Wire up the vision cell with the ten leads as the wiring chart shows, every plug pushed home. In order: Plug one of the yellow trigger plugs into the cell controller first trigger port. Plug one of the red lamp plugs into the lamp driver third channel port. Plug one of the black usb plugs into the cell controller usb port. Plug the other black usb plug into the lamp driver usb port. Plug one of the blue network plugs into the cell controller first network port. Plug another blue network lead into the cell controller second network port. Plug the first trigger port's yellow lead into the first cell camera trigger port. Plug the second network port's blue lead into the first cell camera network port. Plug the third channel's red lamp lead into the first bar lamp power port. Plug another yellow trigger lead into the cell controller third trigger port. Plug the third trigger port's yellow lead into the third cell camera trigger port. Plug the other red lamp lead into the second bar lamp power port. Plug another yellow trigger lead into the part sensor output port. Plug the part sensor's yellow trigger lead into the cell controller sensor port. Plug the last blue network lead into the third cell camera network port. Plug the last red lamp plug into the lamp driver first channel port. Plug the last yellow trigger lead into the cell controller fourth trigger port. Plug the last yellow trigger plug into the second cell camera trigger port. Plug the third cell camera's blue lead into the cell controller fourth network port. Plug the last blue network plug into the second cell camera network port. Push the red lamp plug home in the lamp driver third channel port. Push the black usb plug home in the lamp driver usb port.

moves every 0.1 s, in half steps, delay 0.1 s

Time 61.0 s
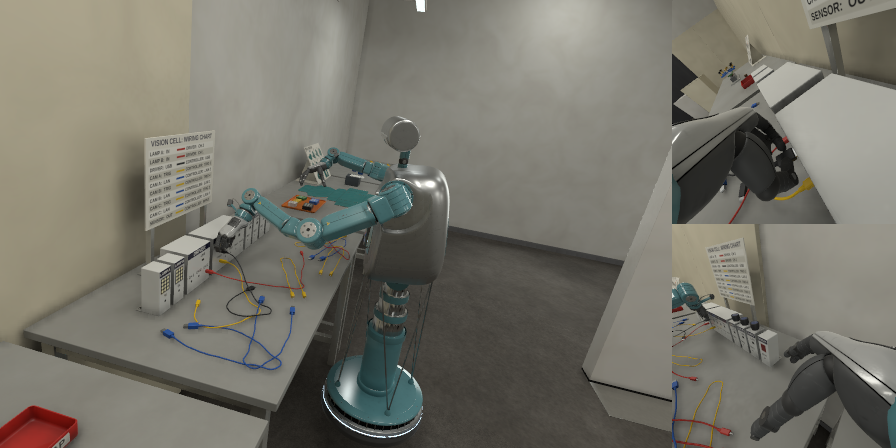C518 R487612756509574434401500487096t515488623i521606624m504606625e572586765 L418647585481598502526503596006t516468607i518441607m506455563e497614573

Lt504484491i503513493
L496502501t504481489i503515491
L492504503t504480487i503517489
L488504503i499516490
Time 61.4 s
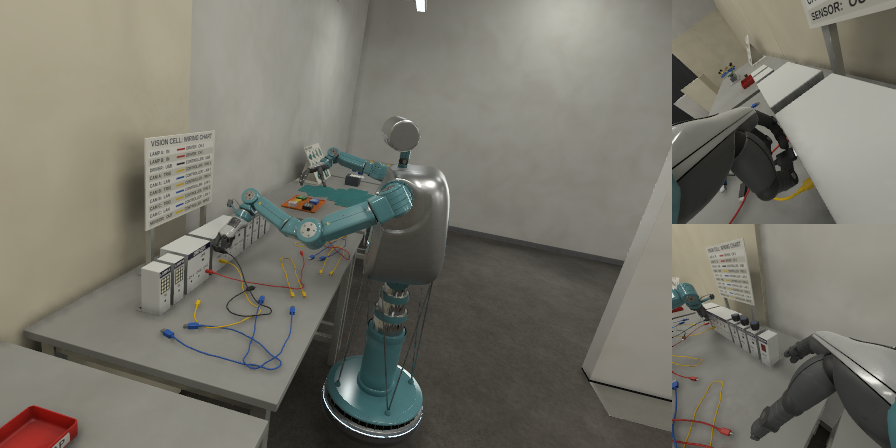C518 R487612756509574434401500487096t515488623i521606624m504606625e572586765 L418647585481598502526503596005t516467607i522441607m506455563e497614573

L488506503t505479487i501518489
L488504503t506479487
L484504505
L483502507
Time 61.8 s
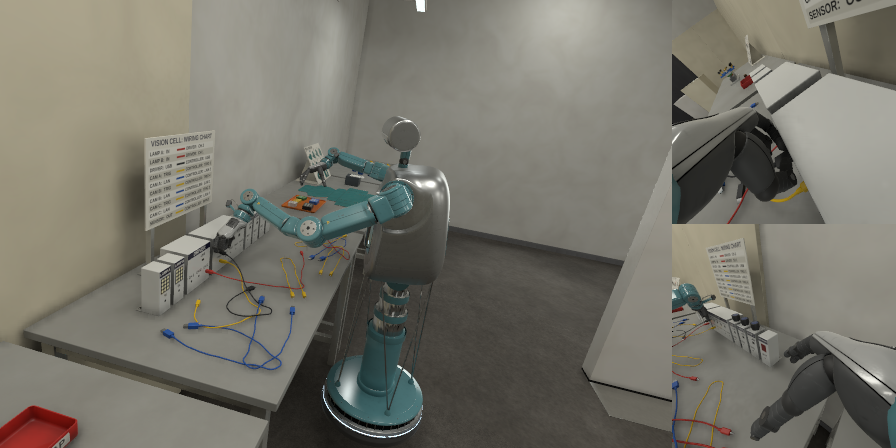C518 R488611755509574434401500487096t515488623i521606624m504606625e572586765 L416648585481598502526503596005t514467607i520441607m506455563e496613574

L483500507
L486500507
hold
hold
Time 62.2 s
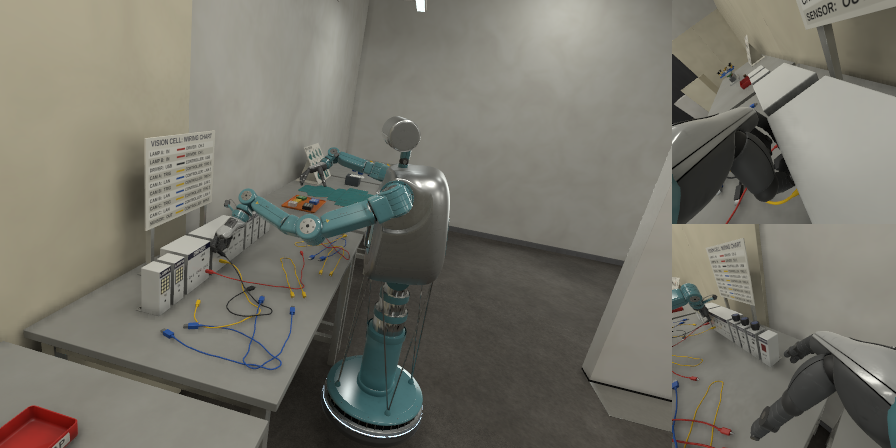C518 R488611755509574434401500487096t515488623i521606624m504606625e572586765 L415648585481598502526503596005t513467607i520440608m506455563e495612575

hold
Lt509479487i502518489
hold
hold
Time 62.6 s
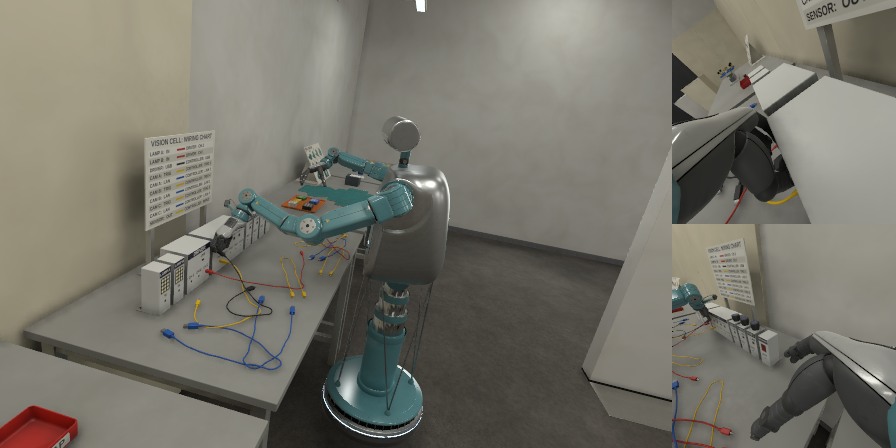C518 R488611755509574434401500487096t515488623i521606624m504606625e572586765 L415648585481598502526503597005t514467607i519440608m506455563e495612576

hold
L491502504
hold
hold
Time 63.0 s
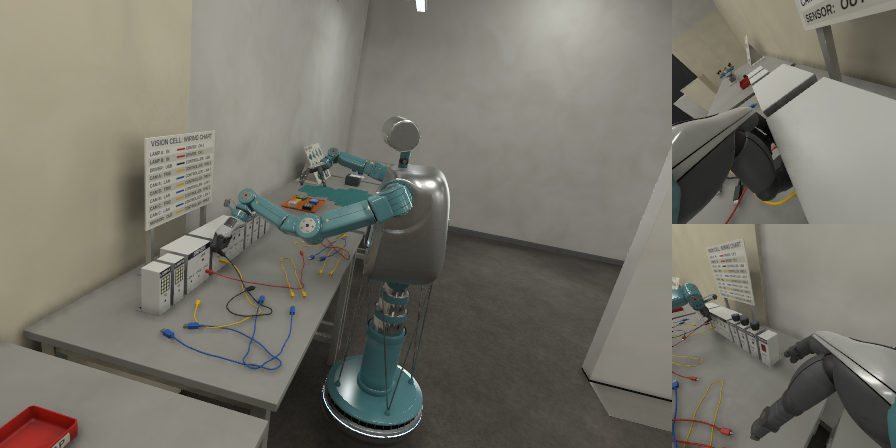C518 R488612756509574434401500487096t515488623i521606624m504606625e572586765 L415648585481598502526503596005t516467607i518440608m506455563e495611576

hold
hold
hold
hold
